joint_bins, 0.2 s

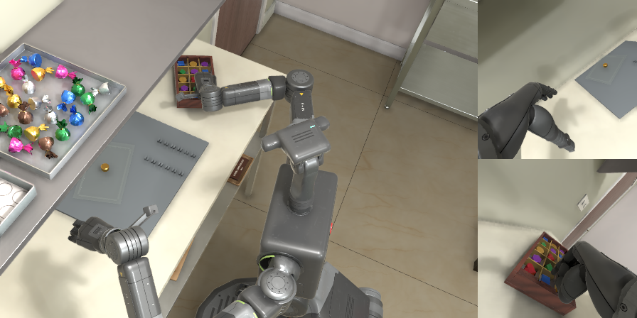R joints 90 82 -89 112 26 -95 98, 466 -564 64, 16 -38 -91, 35 -84 42, 0, tips 21 44 80, 18 47 124, 6 44 75, -10 40 66, -22 39 60. L joints 98 58 -49 105 87 -88 30, 495 239 267, 6 -17 -98, -94 33 -11, 96, tips 15 12 123, 21 -106 124, 4 -106 125, -13 -107 122, -28 -104 102. Torso joints 209. Base. Camera 157 868 1495, 5 -63 -77, -96 -24 13

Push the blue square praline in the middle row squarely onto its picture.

123 128 124 132 117 129 135 0 128 128 128 128 128 128 128 128 128 128 128 128 128 128 128 128 128 128 128 128 128 128 255 128 128 128 128 128 128 128 128 128 128 128 128 128 128 128 128 128 128 128
